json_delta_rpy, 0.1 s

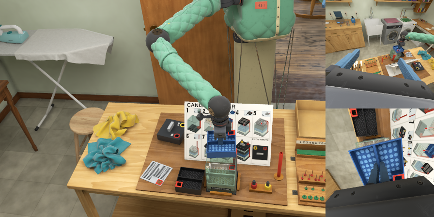R 911 -391 271, -7 0 -100, -98 17 7, 5. L 666 133 705, 75 -51 -43, -61 -78 -14, 110. Base. Camera 1973 -524 1394, -76 -6 -64, 3 99 -14

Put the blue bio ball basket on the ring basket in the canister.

{"right": {"position": {"x": 3.2, "y": -0.7, "z": -10.2}, "rotation": {"roll": 0.0, "pitch": 0.0, "yaw": -1.1}, "grip": 0.00}}
